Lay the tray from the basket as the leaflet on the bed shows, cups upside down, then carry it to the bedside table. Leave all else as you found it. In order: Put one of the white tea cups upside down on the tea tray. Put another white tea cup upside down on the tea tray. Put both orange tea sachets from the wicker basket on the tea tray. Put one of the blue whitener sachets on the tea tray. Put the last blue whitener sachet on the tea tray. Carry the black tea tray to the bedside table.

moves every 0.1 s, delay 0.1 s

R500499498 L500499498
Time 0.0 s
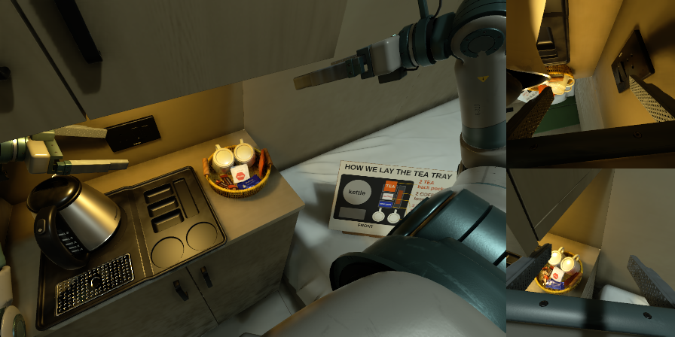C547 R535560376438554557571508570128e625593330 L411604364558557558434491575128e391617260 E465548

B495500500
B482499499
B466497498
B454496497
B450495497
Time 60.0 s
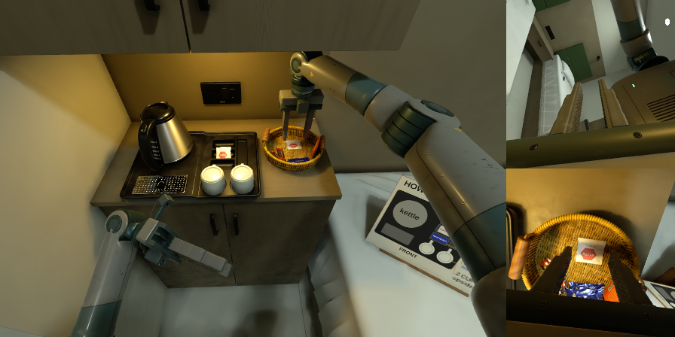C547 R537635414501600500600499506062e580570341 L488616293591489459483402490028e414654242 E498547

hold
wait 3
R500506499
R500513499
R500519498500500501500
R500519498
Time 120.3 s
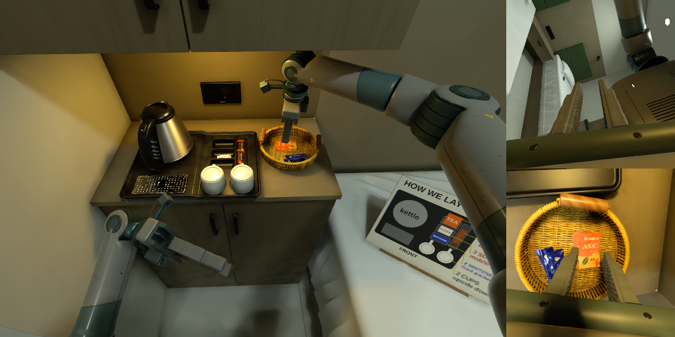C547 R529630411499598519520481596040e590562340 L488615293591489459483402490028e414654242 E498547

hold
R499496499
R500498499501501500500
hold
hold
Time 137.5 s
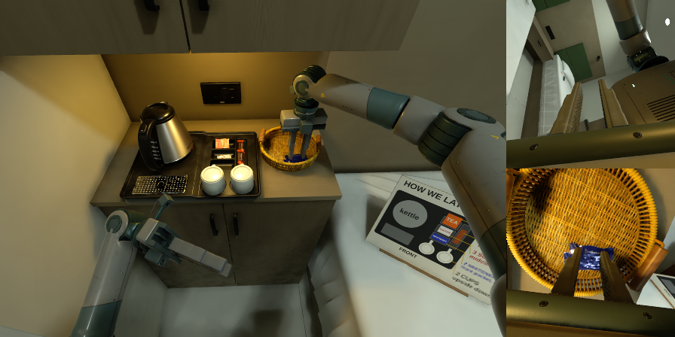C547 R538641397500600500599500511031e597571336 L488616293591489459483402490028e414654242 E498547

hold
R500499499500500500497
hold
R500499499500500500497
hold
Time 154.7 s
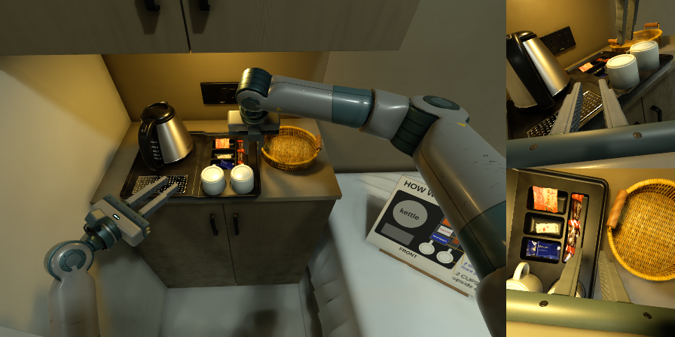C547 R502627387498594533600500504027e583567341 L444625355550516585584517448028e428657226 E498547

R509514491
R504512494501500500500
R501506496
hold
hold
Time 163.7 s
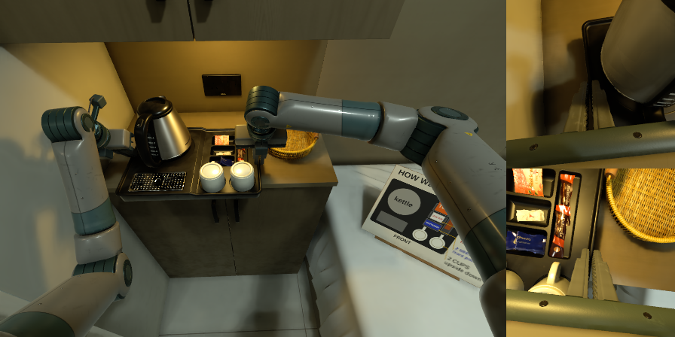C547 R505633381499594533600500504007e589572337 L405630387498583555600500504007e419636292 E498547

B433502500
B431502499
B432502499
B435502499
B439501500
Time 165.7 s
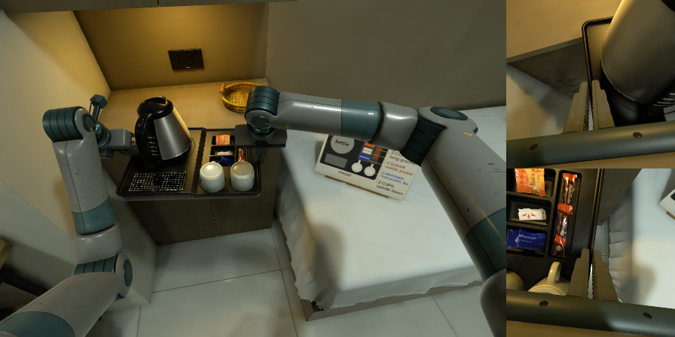C547 R505633382499594534600500504007e589572338 L405630388498583555600500504007e419636293 E498547

B500489436
B500489431
B499488427
B499487423
B499486420
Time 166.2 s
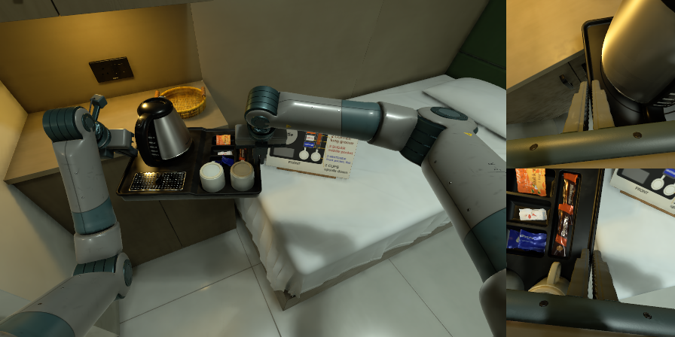C547 R505633382499594533600500504007e593572335 L405630388498583555600500504007e422636295 E498547

B500486417
B500486415
B499486414
B499485413
B499485412
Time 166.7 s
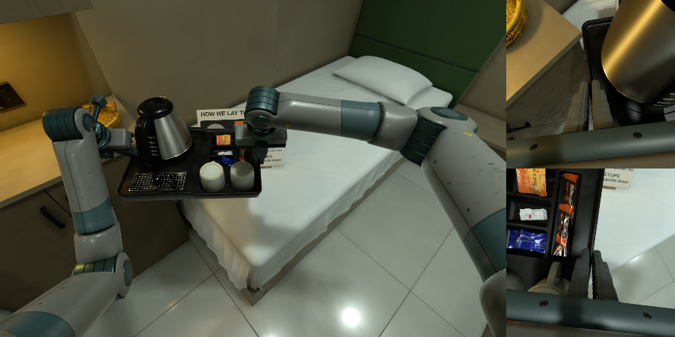C547 R505633382499594533600500504007e588572337 L405630388498583555600500504007e419636293 E498547

B500485412
B499486414
B499486416
B499486418
B500487420
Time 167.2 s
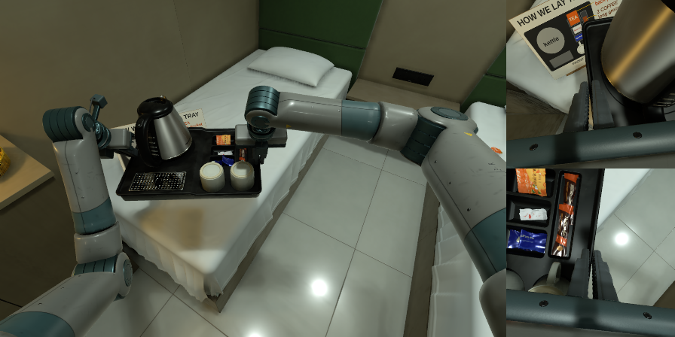C547 R505633382499594533600500504007e593572335 L405630388498583555600500504007e422636295 E498547

B500487423
B500488427
B500488431
B499490436
B499490442
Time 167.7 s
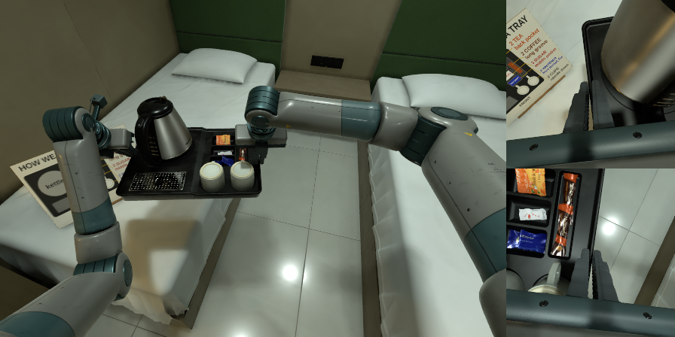C547 R505633382499594533600500504007e588572337 L405630388498583555600500504007e419636293 E498547

B500491447
B500492453
B500494459
B500495466
B500495473
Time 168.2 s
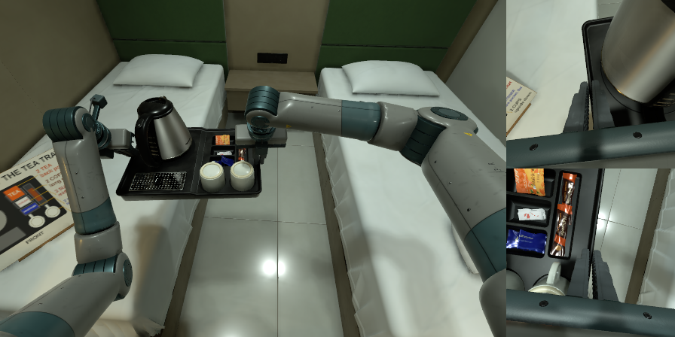C547 R505633382499594533600500504007e588572338 L405630388498583555600500504007e418636293 E498547

B500496481
B500498488
B500500494
B501500498
B503500500
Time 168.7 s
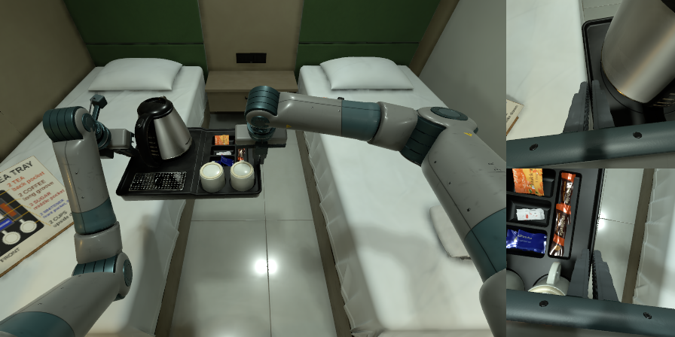C547 R505633382499594533600500504007e588572338 L405630388498583555600500504007e418636293 E498547

B506500501
B508500500
B510500500
B512500500
B515500500
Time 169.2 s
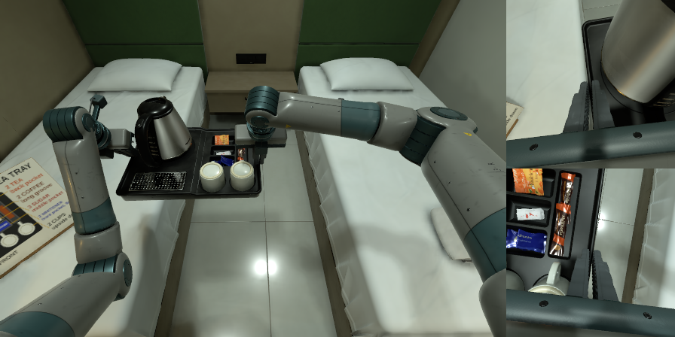C547 R505633382499594534600500504007e588572338 L405630388498583555600500504007e419636293 E498547

B517500500
B519500500
B521500500
B524500500
B526500500
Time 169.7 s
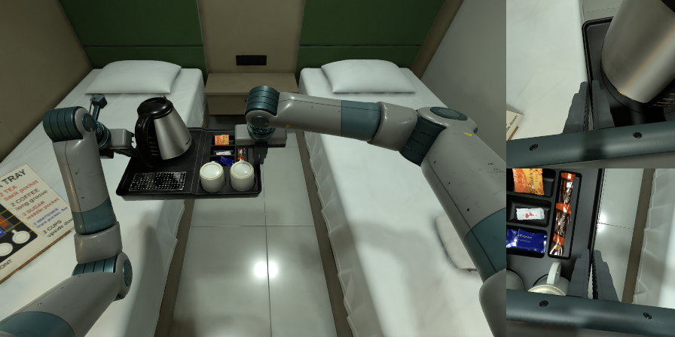C547 R505633383499594534600500504007e588572339 L405630388498583555600500504007e419636295 E498547

B528500500
B530500500
B532500500
B534500500
B536500500
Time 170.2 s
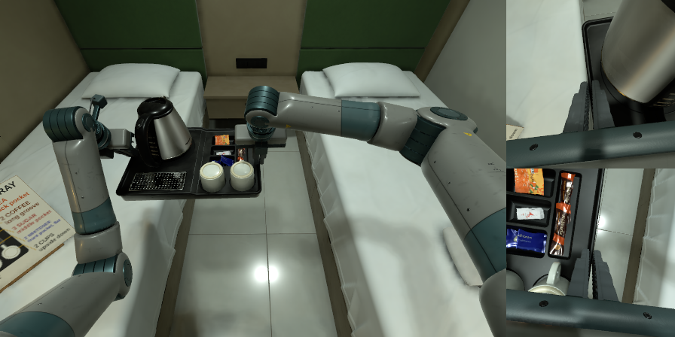C547 R505633383499594534600500504007e588572338 L405630388498583555600500504007e419636293 E498547

B538500500
B540500500
B542500500
B544500500
B545500500
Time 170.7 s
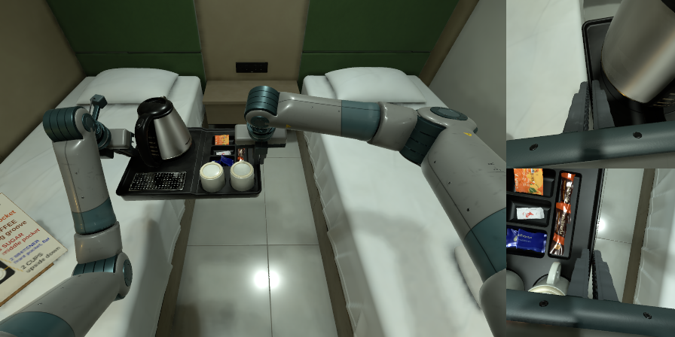C547 R505633382499594534600500504007e588572340 L405630388498583555600500504007e419636296 E498547

B546500500
B548500500
B550500500
B551500500
B552500500
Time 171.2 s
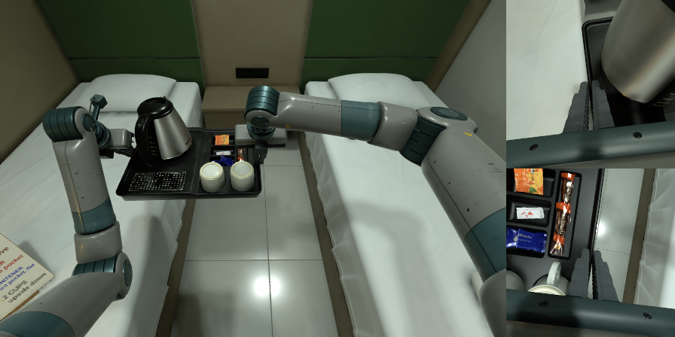C547 R505633382499594534600500504007e588572341 L405630388498583555600500504007e419636296 E498547

B553500500
B555500500
B556500500
B557500500
B558500500
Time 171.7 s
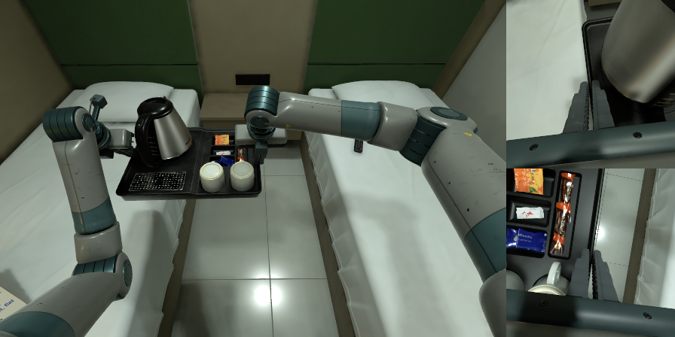C547 R505633382499594534600500504007e588572338 L405630388498583555600500504007e419636293 E498547

B559500500
B559500500
B559500500
B560500500
B561500500
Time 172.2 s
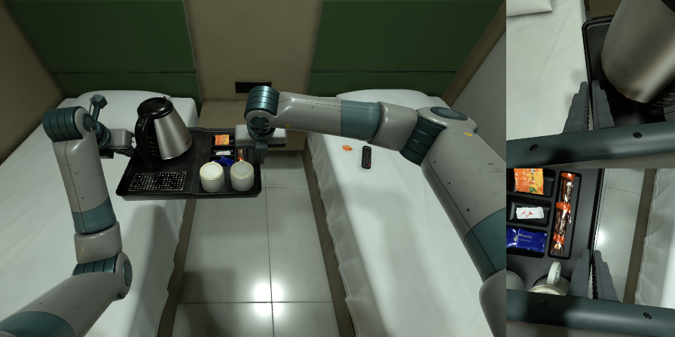C547 R505633382499594533600500504007e588572338 L405630388498583555600500504007e419636293 E498547

B562500500
B562500500
B562500500
B562500499
B562500499
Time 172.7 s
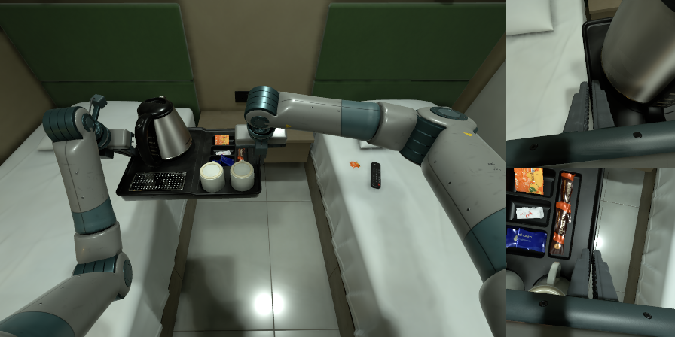C547 R505633382499594533600500504007e588572338 L405630388498583555600500504007e419636293 E498547

B562500500
B562500501
B562500500
B562500500
B561500500
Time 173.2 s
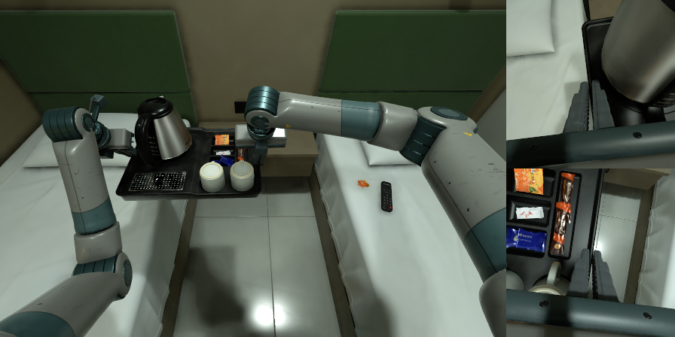C547 R505633382499594533600500504007e588572338 L405630388498583555600500504007e419636293 E498547

B561500500
B560500500
B559500500
B558500500
B558500500
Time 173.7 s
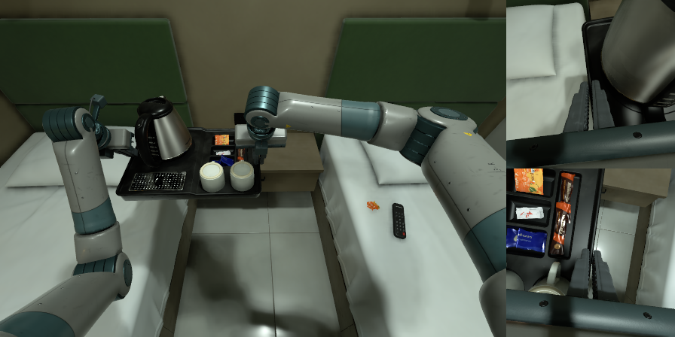C547 R505633382499594533600500504007e588572338 L405630388498583555600500504007e419636293 E498547

B557500500
B556500500
B555500500
B554500500
B552500500
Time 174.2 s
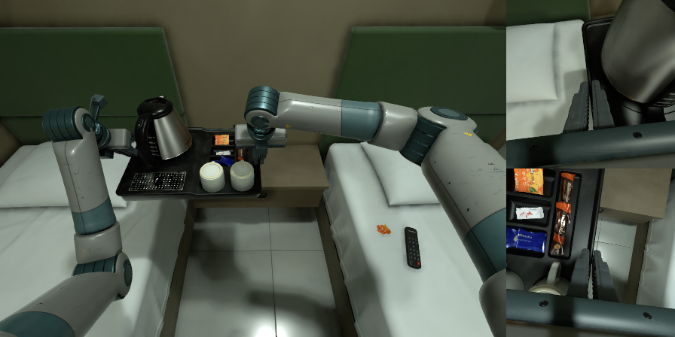C547 R505633382499594533600500504007e588572338 L405630388498583555600500504007e419636293 E498547

B551500500
B550500500
B548499499
B546499499
B545500500
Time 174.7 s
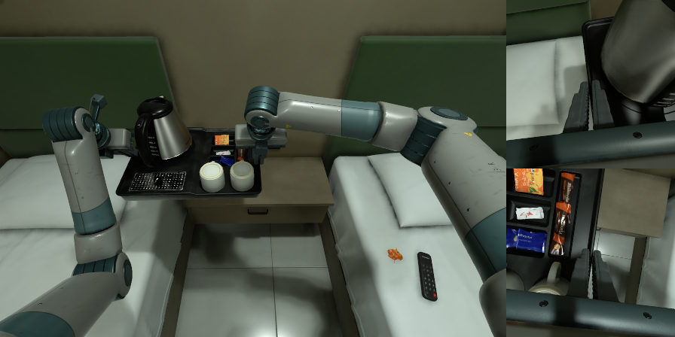C547 R505633382499594533600500504007e589572340 L405630388498583555600500504007e419636295 E498547

B544501500
B542500500
B540500500
B538500500
B536500500
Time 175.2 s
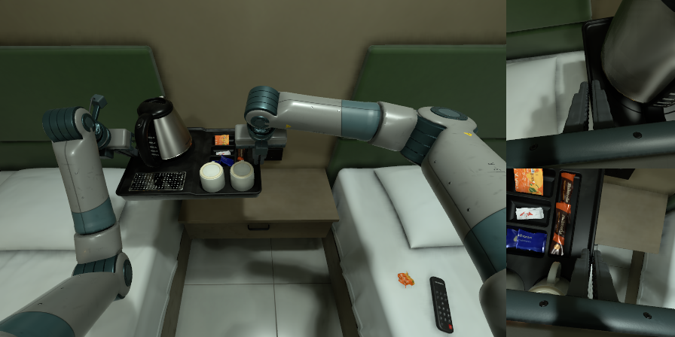C547 R505633382499594533600500504007e589572338 L405630388498583555600500504007e419636293 E498547

B534500500
B532500500
B530500500
B528500500
B526500500
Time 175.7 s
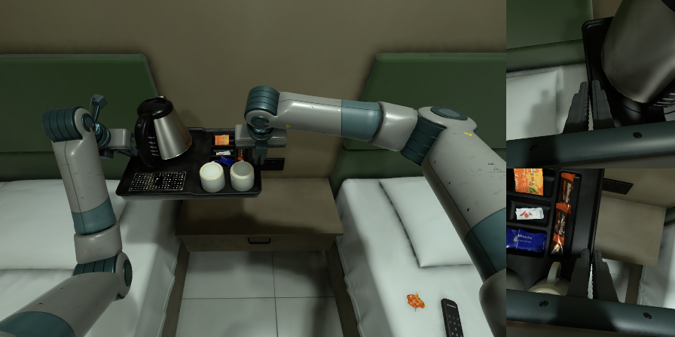C547 R505633382499594533600500504007e588572338 L405630388498583555600500504007e419636293 E498547

B524500500
B522500500
B520500500
B517500500
B515500500
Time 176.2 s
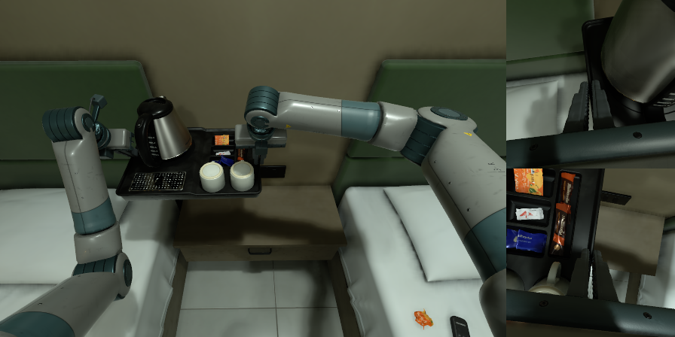C547 R505633382499594533600500504007e588572338 L405630388498583555600500504007e419636293 E498547

B512500500
B510500500
B508500500
B506500500
hold
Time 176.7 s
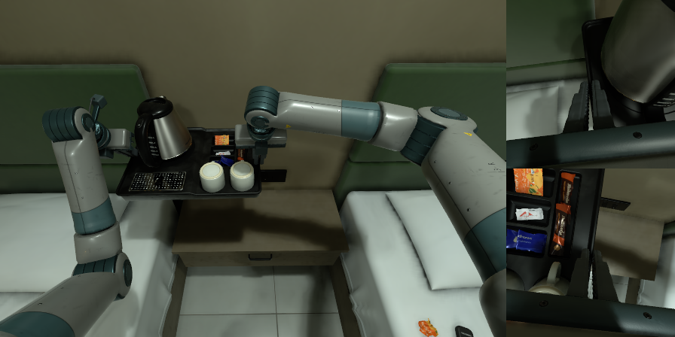C547 R505633382499594534600500504007e588572338 L405630388498583555600500504007e419636293 E498547

hold
hold
hold
hold
hold
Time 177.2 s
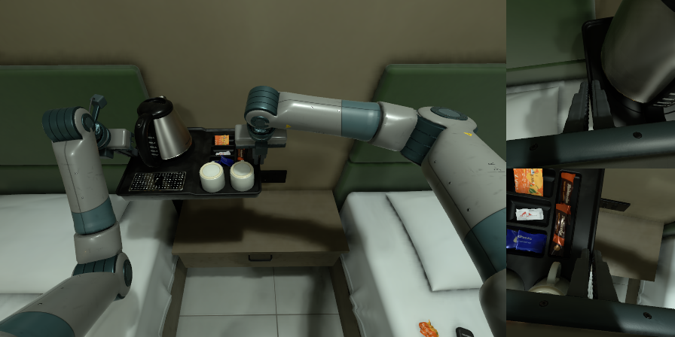C547 R505633382499594534600500504007e588572338 L405630388498583555600500504007e419636293 E498547

R501496498 L501495498500500500500
hold
L501495497
R501496498
hold
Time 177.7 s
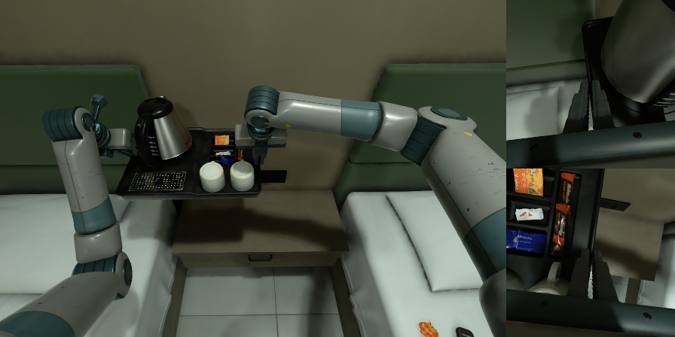C547 R505633382499594533600500504007e588572338 L405630388498583555600500504007e419635293 E498547

hold
hold
hold
hold
hold
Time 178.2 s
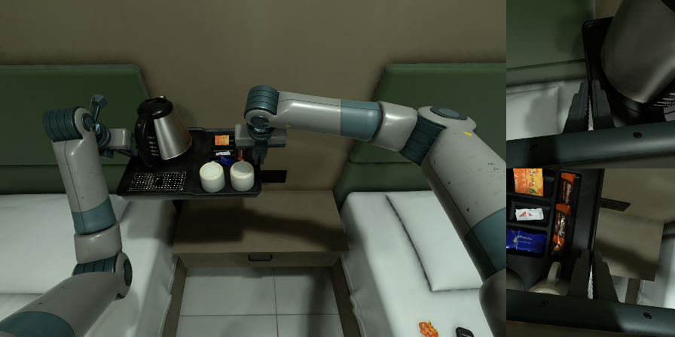C547 R505633382499594533600499504007e588572338 L405630388498583555600500504007e419636293 E498547

hold
hold
hold
hold
hold
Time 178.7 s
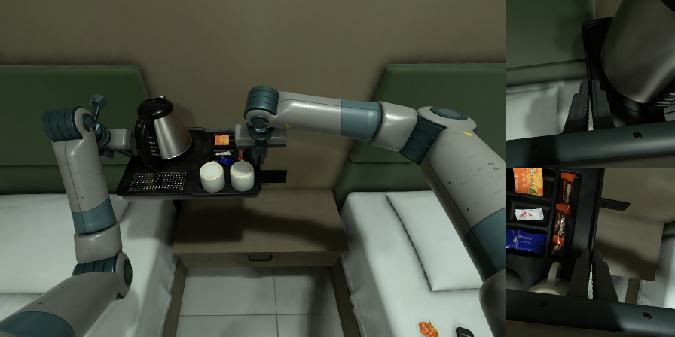C547 R505633382499594533600499504007e588572338 L405630388498583555600500504007e419636293 E498547

hold
hold
hold
R505507498 L505506498
R510519499 L510518499
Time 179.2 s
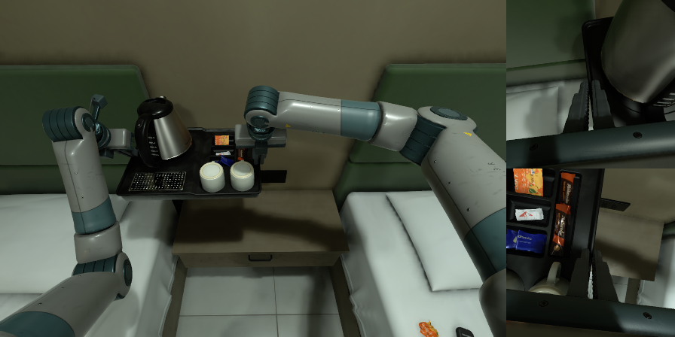C547 R505633382499594533600499504007e588572338 L405630388498583555600500504007e419636293 E498547

R516536499 L516534500
R521546499 L521545500
R524553499501501500500 L524552500501501500500
R525556499 L525556500
R525558499 L525557500
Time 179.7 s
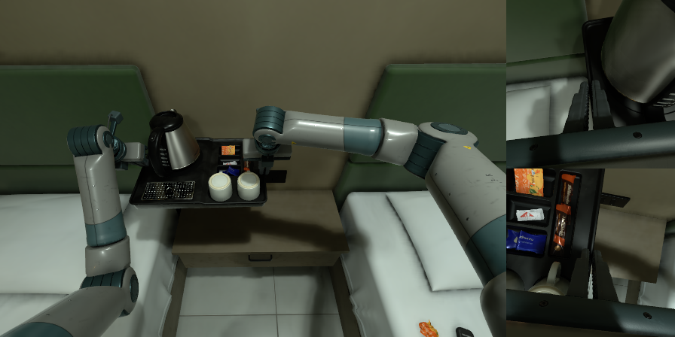C547 R511647383499594533600500504007e593580335 L411645389498583555600500504007e424642286 E498547

R525558499 L525557500
R525559499e510528485 L525557500
R525559499e509526485 L525557501500501500500
R525559499500501500500e507526485 L525558501
R525558499e505527485 L525558501
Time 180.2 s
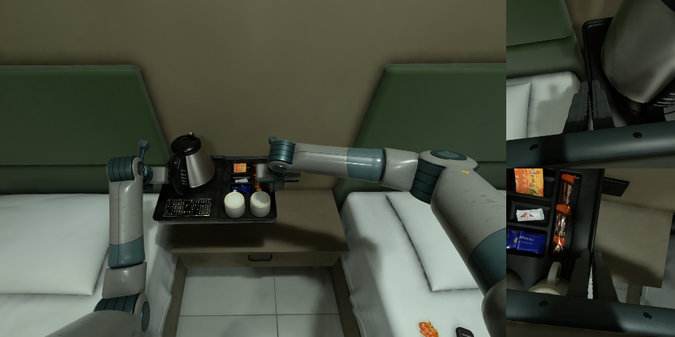C547 R521675383499594534600500503007e599594327 L421672390499583556600500503007e432649274 E498547

R525558499e503527485 L525558501
R525558499e500527485 L525557500
R525558499e498526485 L525557500
R525558499501501500500e496527485 L525557501501501500500
R525558499e493526487 L525557501
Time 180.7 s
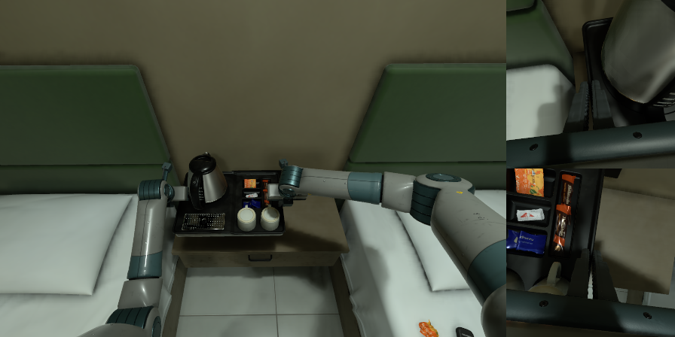C547 R530697384499594533600500502007e600603322 L430694391499583555600500502007e438651269 E498547

R525558500 L524557501
R524555501 L523553501
R521551502 L521549502500501500500
R517544505 L517542507
R512537510 L512536511
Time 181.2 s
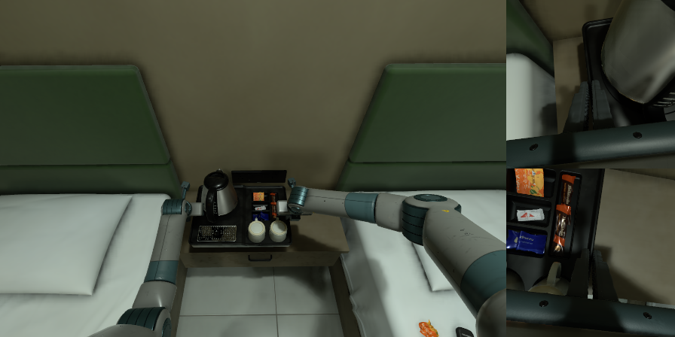C547 R540723385499594533600500502007e595615315 L440721393499583556600500501007e443650271 E498547

R507528515 L507528515
R503522518 L503521518
R501516518 L501515518
R500512517 L499511517
R500507511 L499505511
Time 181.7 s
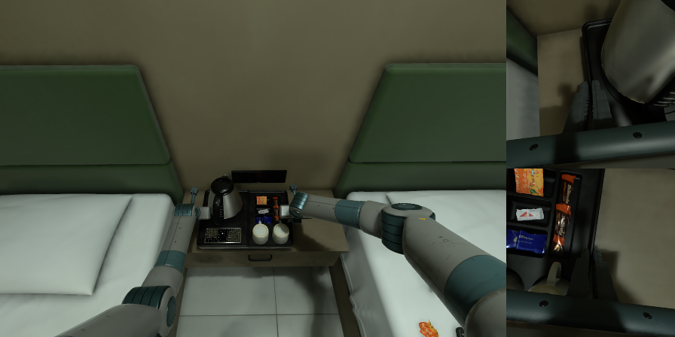C547 R542735390499594533600500501007e586619315 L442733398500583555600500501007e444646281 E498547

hold
hold
hold
hold
hold
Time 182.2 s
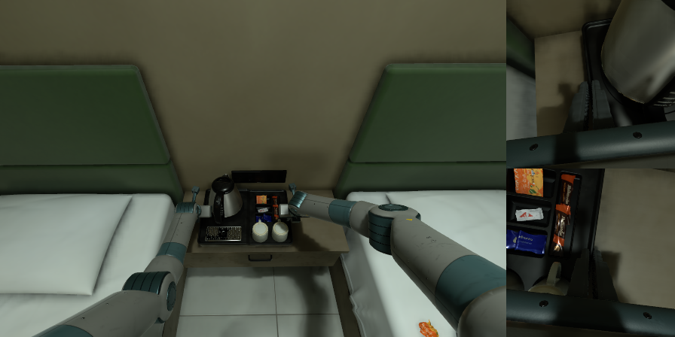C547 R542738393499594533600500501007e581620316 L442735401500583555600500501007e443643286 E498547

hold
hold
hold
hold
hold
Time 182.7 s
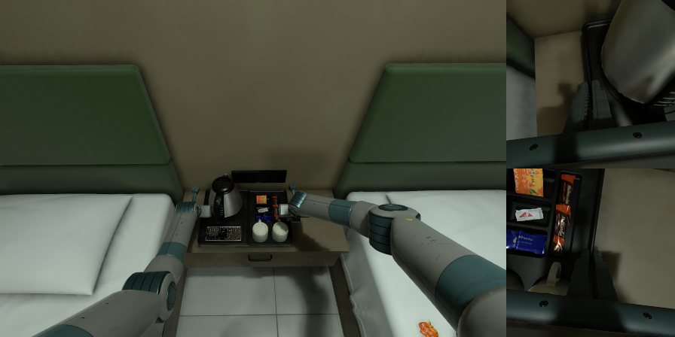C547 R542738393499594534600500501007e581620315 L442735401500583555600500501007e443643286 E498547

R500497499 L500497499
R500499499 L500499499
R500501499 L500501499
R500502499 L499502498
R500502499 L499502499
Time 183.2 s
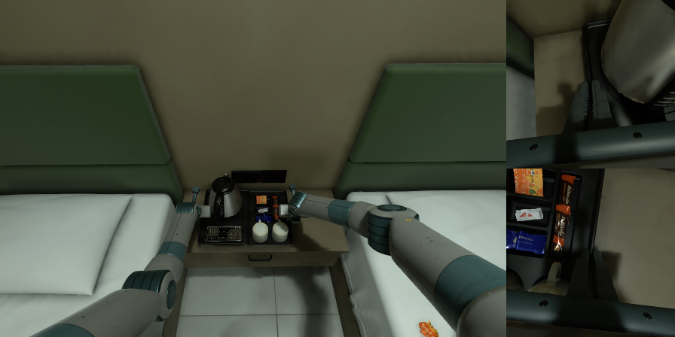C547 R542739393500594533600500501007e580621315 L442736402500583555600500501007e443643287 E498547

R500503499 L500502498
R500503498 L500502498
R501504498 L500503498
R500496498501500500500 L500495498
R500496498500500500500
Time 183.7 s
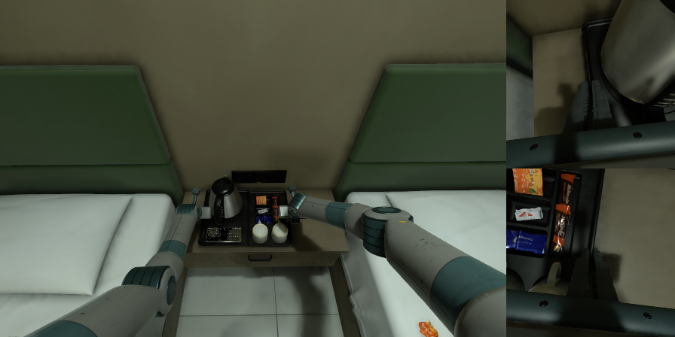C547 R542741394500594534600500501007e577622316 L442738403500583556600500501007e443641290 E498547

hold
R500496498500500500500
hold
hold
hold
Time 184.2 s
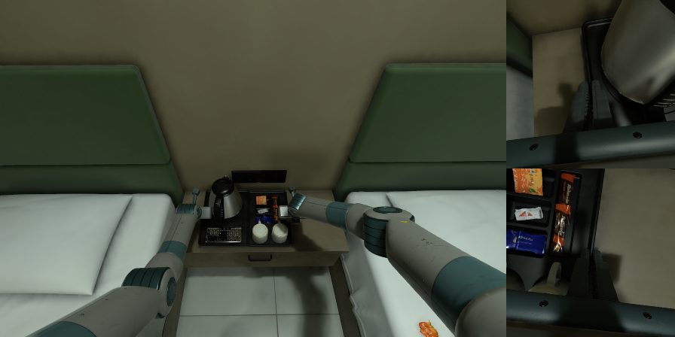C547 R542740393500594534600500501007e578622315 L442738402500583555600500501007e443642288 E498547

L500497499
R500498499
L500499499
R500499499
L500500498
hold
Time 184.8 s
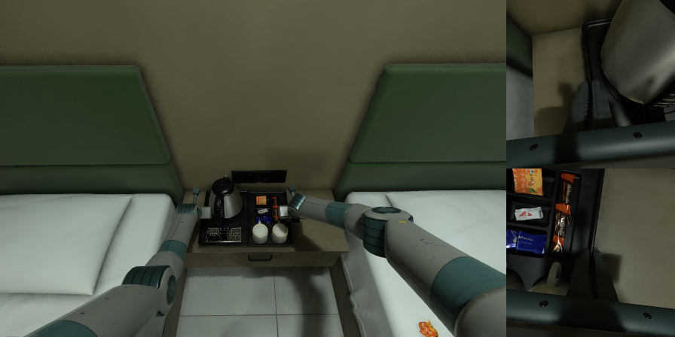C547 R542741394500594534600500501007e577622315 L442738402500583555600500501007e443642289 E498547

hold
hold
R500496499 L500496498
hold
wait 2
R500495498501500500500 L500495498
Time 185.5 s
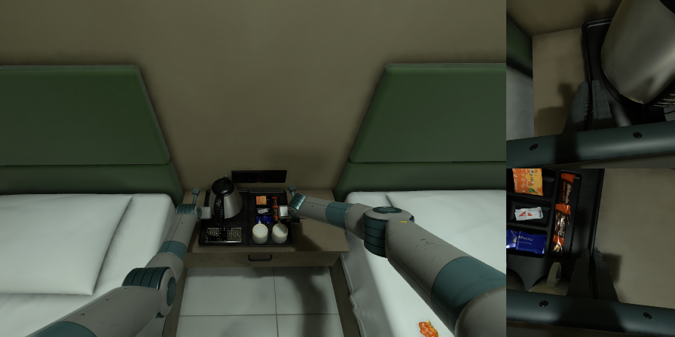C547 R542740394500594534600500501007e578622315 L442738402500583556600500501007e443642288 E498547

hold
hold
hold
hold
R500495498 L500495498
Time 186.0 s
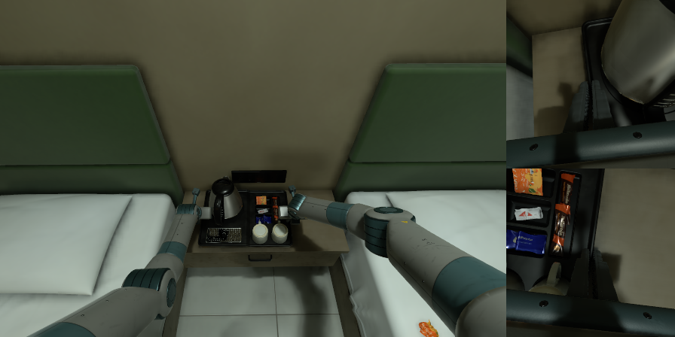C547 R542740393500594535600500501007e578622315 L442738401500583555600500501007e443642288 E498547

hold
hold
hold
hold
R500498499500500500519 L500498500500500500516
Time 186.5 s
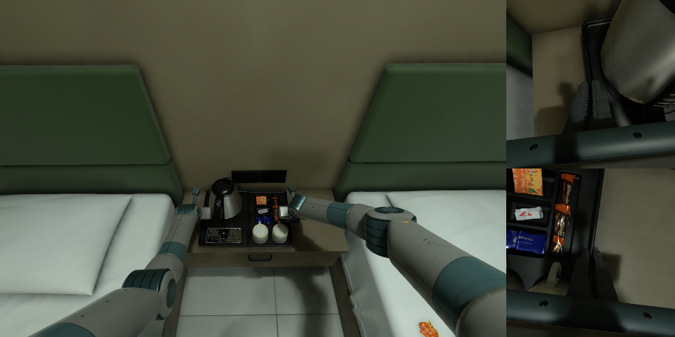C547 R542740393500594535600500501007e579622315 L442738401500583555600500501007e443642287 E498547

hold
hold
L500502496
R500499498 L500499498
R500493497499500500500 L499493497
